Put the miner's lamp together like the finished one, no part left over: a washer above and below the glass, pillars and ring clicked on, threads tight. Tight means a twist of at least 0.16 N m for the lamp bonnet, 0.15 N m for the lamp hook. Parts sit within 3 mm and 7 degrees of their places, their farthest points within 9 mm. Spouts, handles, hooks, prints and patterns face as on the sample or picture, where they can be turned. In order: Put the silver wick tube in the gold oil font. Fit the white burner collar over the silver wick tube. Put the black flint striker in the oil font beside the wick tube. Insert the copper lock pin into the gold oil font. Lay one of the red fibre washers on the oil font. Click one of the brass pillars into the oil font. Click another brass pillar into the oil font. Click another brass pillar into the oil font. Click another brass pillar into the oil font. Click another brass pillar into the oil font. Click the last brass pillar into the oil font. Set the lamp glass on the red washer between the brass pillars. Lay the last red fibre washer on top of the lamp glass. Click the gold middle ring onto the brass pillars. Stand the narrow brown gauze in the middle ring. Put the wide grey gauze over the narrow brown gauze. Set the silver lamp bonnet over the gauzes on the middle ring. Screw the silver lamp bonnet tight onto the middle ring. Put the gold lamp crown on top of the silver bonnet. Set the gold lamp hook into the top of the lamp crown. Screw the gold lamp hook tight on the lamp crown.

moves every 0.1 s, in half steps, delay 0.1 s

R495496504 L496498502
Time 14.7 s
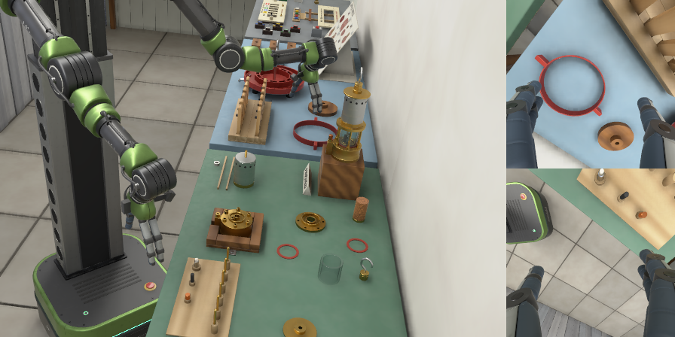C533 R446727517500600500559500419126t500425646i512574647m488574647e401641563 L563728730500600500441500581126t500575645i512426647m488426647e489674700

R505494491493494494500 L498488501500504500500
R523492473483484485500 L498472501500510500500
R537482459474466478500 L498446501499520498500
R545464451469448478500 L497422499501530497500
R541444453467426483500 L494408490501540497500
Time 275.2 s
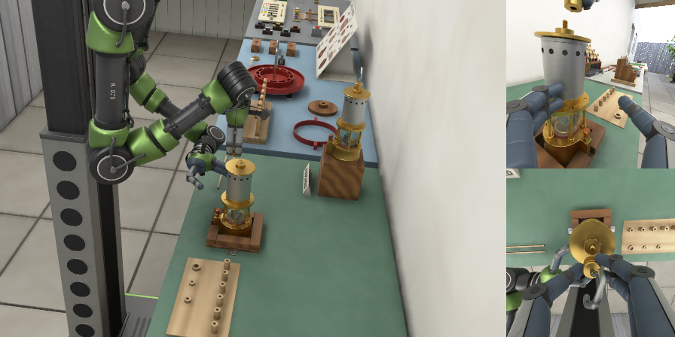C533 R500691572501600500492500400012t500484644i512514646m488513646e427677531 L488723579541500409409500459076t500547645i512454647m488454647e414671652

R528504495496530500500
R516506498
R504508498
R498508501
R497506499
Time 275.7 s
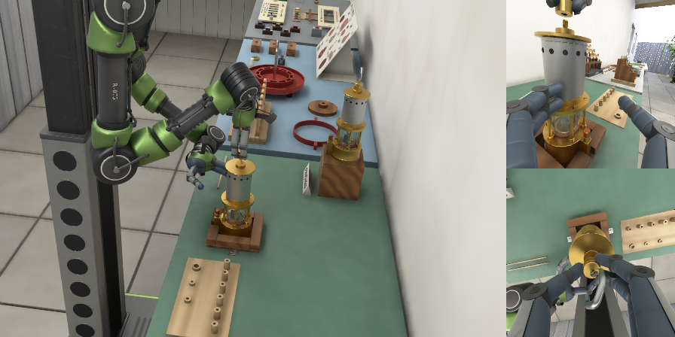C533 R504692572501600498479498402012t500484644i512514646m488513646e428677531 L488723579541500409409500459076t500547645i512454647m488454647e414671652

hold
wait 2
R498500501
R498502501497502499500
R498506501495502498500
R498510501
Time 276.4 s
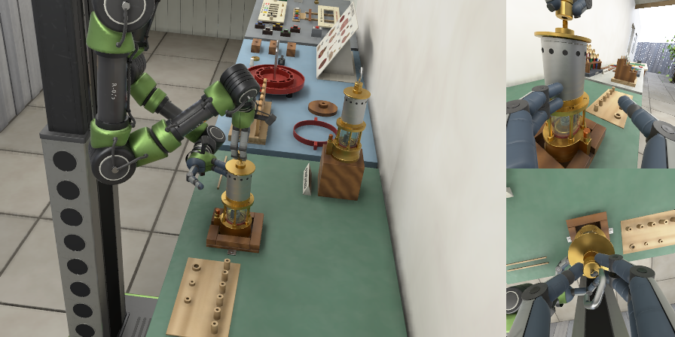C533 R504693572501600497479497402012t500484644i512514646m488513646e428677531 L488723579541500409409500459076t500547645i512454647m488454647e414671652

R498510501
R498508501498500501500
hold
hold
R500500500
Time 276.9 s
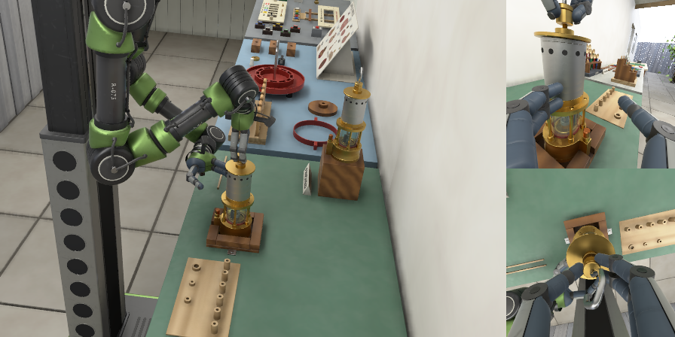C533 R504695572501600495478496402012t500484644i512514646m488513646e427677531 L488723579541500409409500459076t500547645i512454647m488454647e414671652

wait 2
R498500501
hold
R498502501
hold
L498500501
hold
R500502500
hold
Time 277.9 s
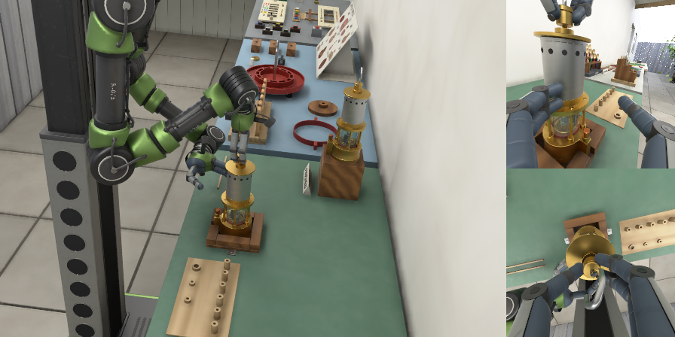C533 R504695572501600495478496402012t500484644i512514646m488513646e427677531 L487723579541500409409500459076t500547645i512454647m488454647e414671651

hold
R498498501
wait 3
Ri500480490
hold
R501500502500510500500
R501500502500530500500
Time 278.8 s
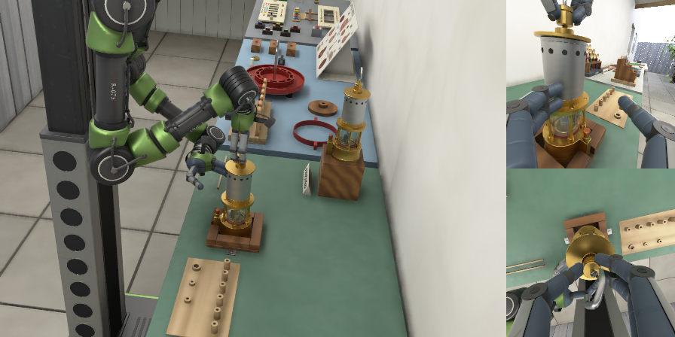C533 R504695572501600495478495402012t500484644i512514646m488513646e427677531 L488723579541500409409500459076t500547645i512454647m488454647e414671651

R501500502500554500500
R500500500500570500500
R500500500500576500500
R500500500500572500500
R500500500501556497500
